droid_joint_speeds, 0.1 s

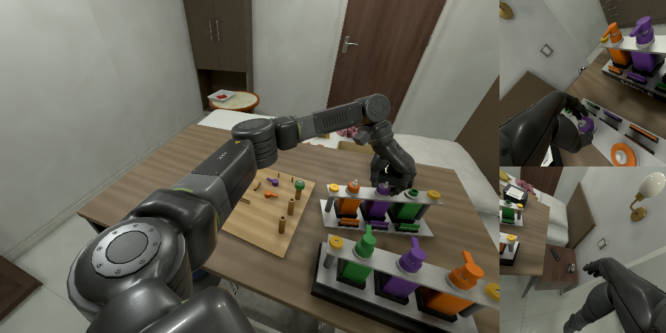R joints 15 119 15 122 107 -67 38, 365 -336 1190, 0 0 -100, 100 0 0, 96, tips 15 -12 123, 21 106 124, 4 106 125, -13 107 122, -28 104 102. L joints 85 34 -75 57 109 -74 -56, 604 196 980, 0 0 -100, -27 96 0, 28, tips 15 -25 124, 24 -69 126, 6 -68 125, -10 -41 59, -22 -40 54. Torso joints 295. Base. Head 54 37. Camera 63 69 1398, 44 65 -62, 81 -59 -3

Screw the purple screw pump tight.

[-0.01, 0.00, 0.00, -0.01, 0.00, 0.01, 0.00, 0.00, 0.000, 0.000, 0.000, 0.000, 0.000, 0.000, 0.000, 0.000, 0.000, 0.000, 0.000, 0.000, 0.000, 0.000, 0.000, 0.00, -0.01, 0.00, -0.02, 0.00, 0.00, -0.01, 0.67, -0.005, 0.012, 0.009, -0.001, -0.011, 0.001, 0.004, -0.023, 0.004, 0.000, 0.000, 0.000, 0.000, 0.000, 0.000, 0.000, 0.000, 0.000, 0.00, 0.00, 0.00]
